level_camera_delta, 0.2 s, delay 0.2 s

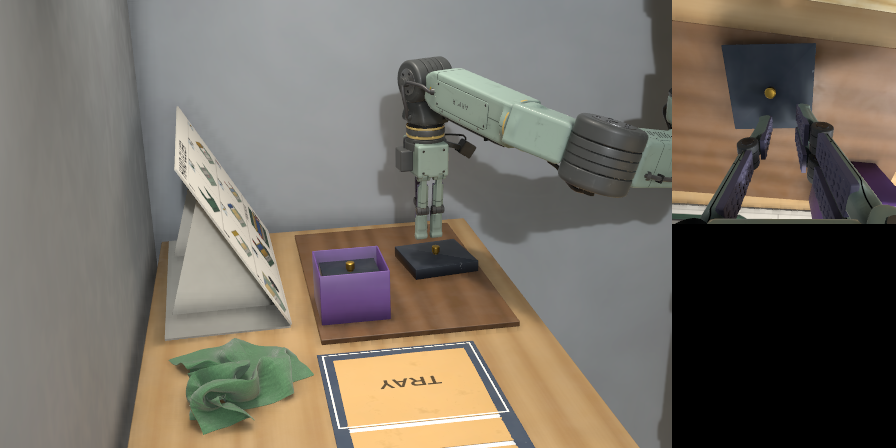R 130 528 1436, -1 100 0, 23 0 -97, 25. Base. Camera 620, -1 34 94, 100 4 0

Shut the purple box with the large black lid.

R520509523501498499500 B500500500
